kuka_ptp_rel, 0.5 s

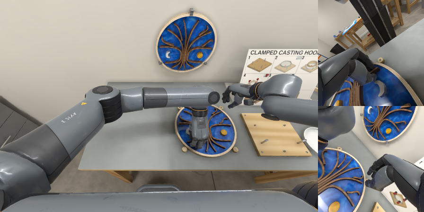R joints 94 110 -126 134 48 -26 50, 483 -331 133, 0 0 -100, 97 26 0, 16, tips 17 31 124, 25 62 125, 6 63 125, -13 40 66. L joints 71 4 -78 74 110 -87 -96, 344 -161 33, -7 1 -100, 100 7 -7, 15, tips 17 -31 124, 25 -63 124, 6 -63 125, -13 -40 66. Torso joints 738. Base. Camera 124 -1 604, 59 -1 -81, -2 -100 0

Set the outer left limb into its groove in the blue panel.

R: GRIP(15.8)
L: PTP_REL {A1 0.86, A2 1.16, A3 1.32, A4 2.06, A5 0.69, A6 -0.87, A7 1.54}
